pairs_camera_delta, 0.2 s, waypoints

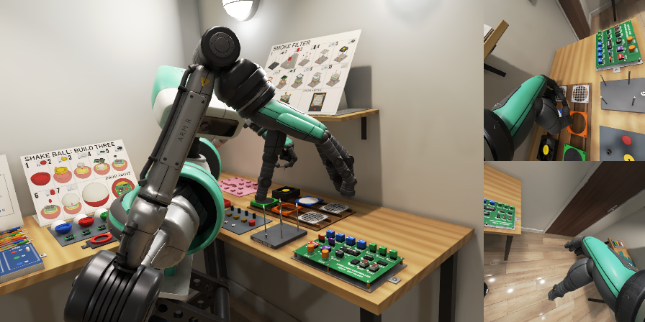R 86 40 522, 9 98 20, 99 -10 5, 96, tips 15 -12 123, 21 106 124, 4 106 125, -13 107 122, -28 104 102. L 136 25 1215, 9 97 21, -94 1 34, 6, tips 18 -31 107, 18 -61 108, 7 -44 64, -10 -42 57, -22 -41 52. Base. Camera 486, -9 -97 -21

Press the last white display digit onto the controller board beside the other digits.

R: position x=+0 y=+0 z=+0 | L: position x=+1 y=+0 z=-6 rotation rx=+0.7 ry=+1.0 rz=+0.2 grip=-6 thumb thumb_x=+0 thumb_y=-2 thumb_z=-2 index index_x=+1 index_y=+5 index_z=-2 middle middle_x=+0 middle_y=+0 middle_z=+0 ring ring_x=+0 ring_y=+0 ring_z=+0 little little_x=+0 little_y=+0 little_z=+0 | base forward=+0 left=+0 turn_left=+0.0
